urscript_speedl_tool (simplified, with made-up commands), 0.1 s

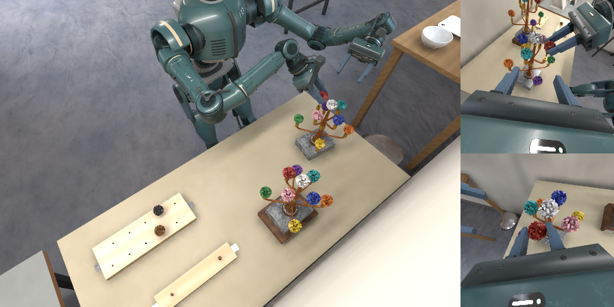R 303 694 667, 66 68 -31, -42 1 -91, 36. L 411 674 747, -56 49 -67, -77 -1 64, 70. Base. Camera 945, -2 85 53, 100 3 0

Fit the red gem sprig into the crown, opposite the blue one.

right: speedl(in_tool([-0.018, 0.001, 0.004, 0.03, 0.00, -0.03]), a=5)
right: rq_move(200)
left: speedl(in_tool([0.000, 0.000, 0.000, 0.00, 0.00, 0.00]), a=5)
left: rq_move(93)
set_base([0.000, 0.000, 0.00])
